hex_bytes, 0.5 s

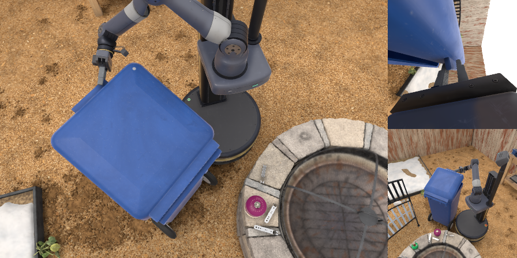R -406 942 624, -9 23 -97, 19 -95 -25, 21. Camera 1555, -3 91 40, 100 3 0

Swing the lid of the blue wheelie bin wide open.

8B6DD07F79CC7DA610CFA
